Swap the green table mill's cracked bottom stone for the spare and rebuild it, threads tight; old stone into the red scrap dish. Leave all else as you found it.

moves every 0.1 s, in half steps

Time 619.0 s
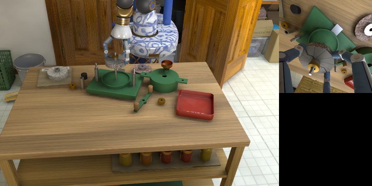C536 R485658529491599485599508493076t500441646i519514642m455532647e495557610

hold
R501492501
Ri497500499m529459486
hold
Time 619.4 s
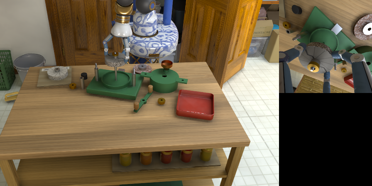C536 R486657529491599485599508493076t500441646i519514642m454531647e496557611

R500494503
R500482503
R500464503
R501436501i498500500m530459486
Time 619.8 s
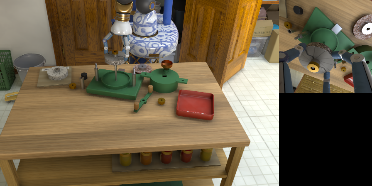C536 R485653529491599485599508493077t500441646i519515642m454531647e497556612

R503418500
R519428491499496501500
R539454478500490500500
R567488461503476500500
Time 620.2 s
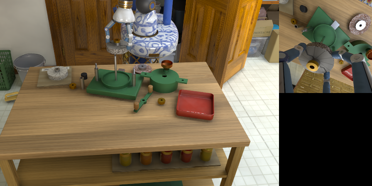C536 R490640527492599485600508496077t500441646i519515643m454531647e500554615

R589514452503464500500
R597530446501458499500e483526443
R599538445500456500500e483532434
R599544445500454500500
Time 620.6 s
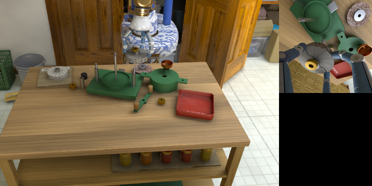C536 R510646517496599486596507526077t500441646i519515643m454531647e497560602

R600548446499454499500
R599550448497454497500
R596550448497454497500
R596550448497456500500
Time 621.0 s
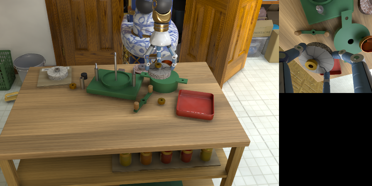C536 R531657506502599486582506557077t500441646i519515643m454531647e498570586

R596552448496456498500
R596554448496454498500
R593554448494456497500
R590552450493460498500
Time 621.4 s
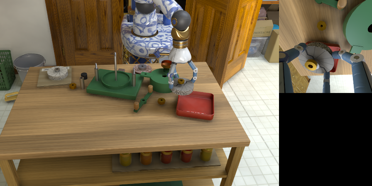C536 R552670495507599487560506580077t500441646i519515643m454531647e506584570

R580546457493468498500
R560534467496480498500
R536520478496492498500
R517506489496498498500
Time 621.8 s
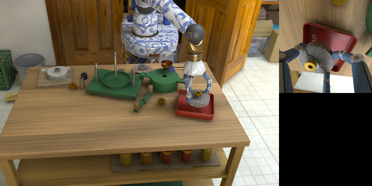C536 R566678488510599487546508588077t500441646i519515643m454531647e515596563

R506498497
hold
hold
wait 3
R499494501
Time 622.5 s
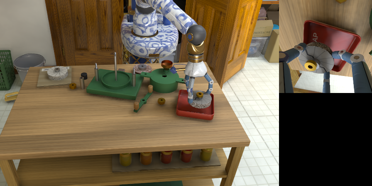C536 R566678488510598486546508588077t500441646i519515643m454531647e516596563

hold
hold
hold
R500506506
R501518510
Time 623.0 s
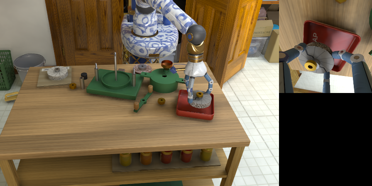C536 R566679488510598486546508588077t500441646i519515643m454531647e515596563

R502528509i499500499m530460486
R503532506
R500532503499500501500
R499528501
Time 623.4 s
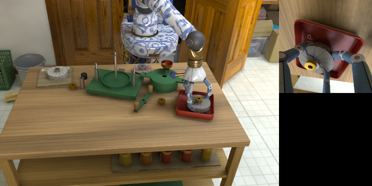C536 R567686489510598486546508588077t500441646i519515642m454531647e516598562

R501520501
R501510501
R499502501
R499500501
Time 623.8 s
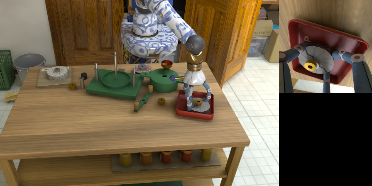C536 R567690490510598485546509588077t500441646i519515642m454531647e516599561

hold
R500500500500500500500
hold
hold
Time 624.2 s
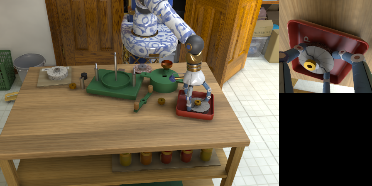C536 R566690489510598486546508588077t500441646i519515642m454531647e515600561

R500504500t500526498i499500500m528469491
Rt500509500i499500500m509491500
Rt500499500i501500500m499500500
R501502501t500499500i501501500
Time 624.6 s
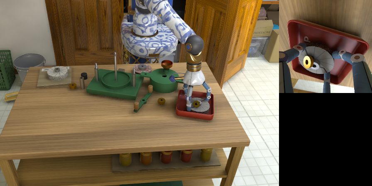C536 R566690489510598485546508588079t500440646i519515642m453533646e515600561

R501500501t500498500i502501500m498500500
R500496500t500498500i503502500m498500500
R500494500t500496500i508504501m495501500
R500492500t500491500i520509503m488503500
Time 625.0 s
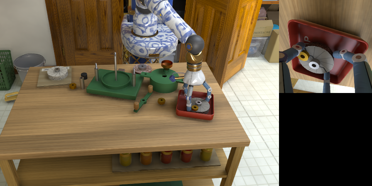C536 R567689489510598485546509588085t500436646i523517643m451533646e516599561

R500488500t500493500i526512504
R500484500t500498500i526512503m494501500
R499482501t500503500i518508501m500498500
R499476501t500505500m503497500
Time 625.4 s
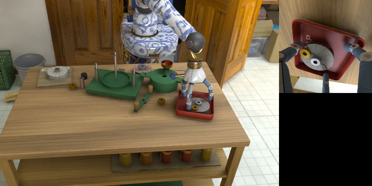C536 R567686490510598485546509588115t500431646i551530647m441535647e515598562

R500462500t500505500m503497500
R496444501t500501500i503502500m501499500
R477428510501504501500t500498500i504502500m498501500
R451416520503508500500i504502500
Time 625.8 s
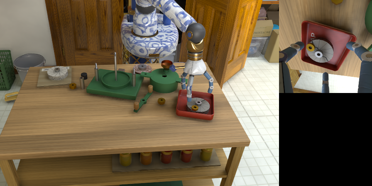C536 R565675490509598485547509588115t500434646i556533647m443533647e514592565

R426420532503514500500e446442541
R406432540504520499500
R396444543504524499500
R393452546506524500500
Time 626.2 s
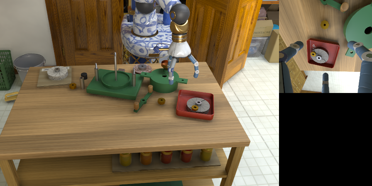C536 R546660497508599486558507581119t500433646i559534647m442534647e502579576

R389458547506524500500
R388462546507524499500
R386466547507524499500
R385470549506526500500
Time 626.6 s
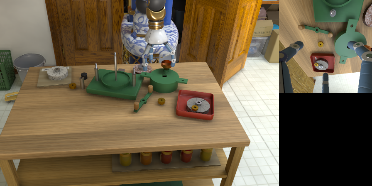C536 R522652507507599488572504570119t500433646i559534647m442534647e492569589

R386474550506526500500
R383478550506524500500
R383480550504524502500
R385484549504524502500
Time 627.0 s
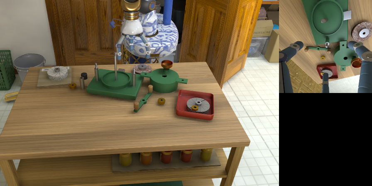C536 R497647517505599489583502556119t500433646i559534647m442534647e487563602

R385486549504526502500
R385490549504524499500e476496539
R383494550503524500500e474500534
R385500549504526502500e475502529
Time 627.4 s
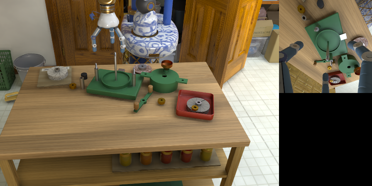C536 R472644527503599490592501539119t500433646i559534647m442534647e482562611

R386504547504524502500
R386508547504524502500
R385514549501524501500
R387520549501524501500
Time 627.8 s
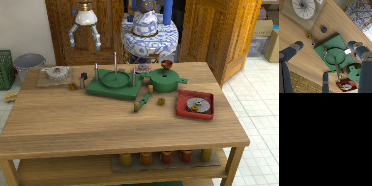C536 R447646536501600492597501522119t500433646i559534647m442534647e475563615

R389530547503526503500
R392542545503526503500
R399558541503524503500
R411572536501522501500
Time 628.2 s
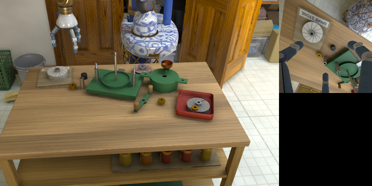C536 R424655546499600494600501504119t500433646i559534647m442534647e466569616

R431586528501518501500
R454590521500512503500
R477574510500506503500
R490552504
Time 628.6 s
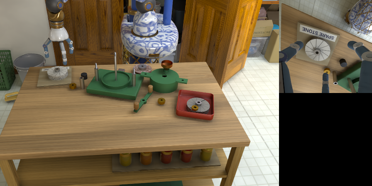C536 R413673550498600495600501494119t500433646i559534647m442534647e458577614

R499526501
hold
R501498499
hold
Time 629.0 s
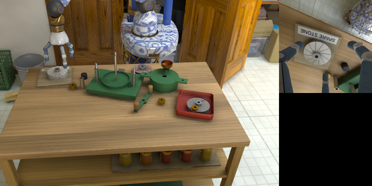C536 R412677550498600495600502494119t500433646i559534647m442534647e457578613

hold
hold
R500514497
R500532494
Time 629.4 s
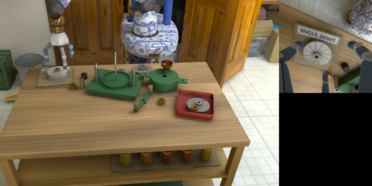C536 R412679550498600495600502494119t500433646i559534647m442534647e457579613

R500546494
R502548496
R501536499
R500522500t500505501i498499500m502498500
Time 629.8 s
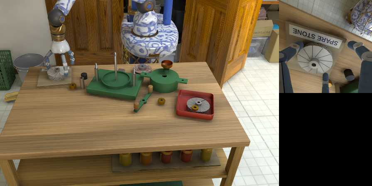C536 R413687549498600495600502494119t500433646i559534647m442534647e454583611

R500508500499502501500t500507501i493496500m504497500
R500502500497502503500t500506500i492495500m504497500
R501500501497500503500t500501500i496498500m505498500
R501500501497500503500t500496500i497498500m505498500
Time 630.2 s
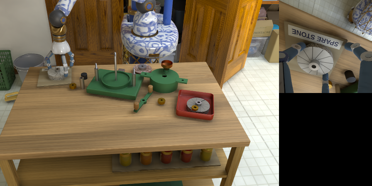C536 R413688549496600493600503493107t500438647i552530647m446532646e454583611

R500500500497500503500t500507501i488493500m514492501
R499500501497500503500t500520500i473485497m527484498
R499502501496500501500t500531497i464479492m537478493
R501502501496500501500t500526498i476486495m530479495
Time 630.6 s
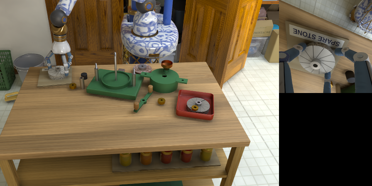C536 R412688549495599490600504493079t500441647i525514643m457535647e454582612

R501502501497500503500t500525497i491495497m523475495
R503502500497500503500t500525497i497499499m520472494
R501502501497498503500t500534494i488494495m530466489
R500502500496498504500t500534495i486493495m531464489
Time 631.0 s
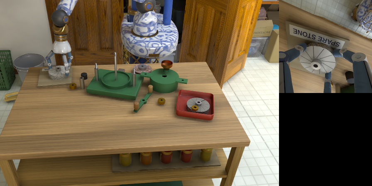C536 R412689549493599488600506493078t500442646i524514643m456535646e455581613

R501502499496500504500m531463488
R501502499
R500502500497500503500i488494496m530462488
hold
